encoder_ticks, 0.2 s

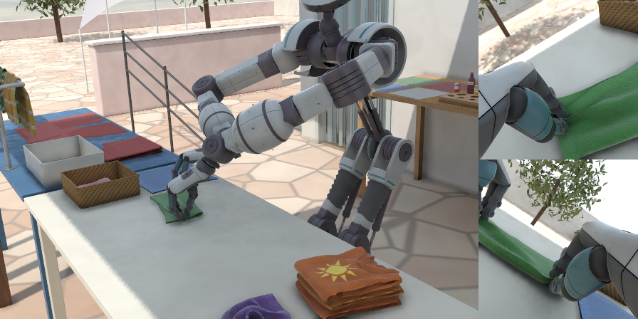R joints 86 45 -94 116 -14 -72 98, 743 -104 36, 55 0 -84, 84 -1 55, 0, tips 21 45 154, 30 65 156, 5 63 154. L joints 116 37 -118 89 57 -31 68, 849 112 26, -1 -17 -98, -98 19 -2, 0, tips 22 -44 154, 30 -65 155, 6 -60 152. Torso joints 453. Base. Camera 1583 1714 747, -49 -82 -30, -85 53 -5
3026,2564,980,3363,1892,1233,3158,0,21,45,154,30,65,156,5,63,154,3372,2471,706,3057,2692,1694,2826,0,22,-44,154,30,-65,155,6,-60,152,453,0,0,2048

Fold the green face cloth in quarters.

3026,2564,980,3363,1892,1234,3158,0,26,84,136,29,37,142,7,53,148,3369,2466,706,3049,2697,1696,2822,0,25,-76,140,29,-44,145,7,-58,150,453,0,0,2048
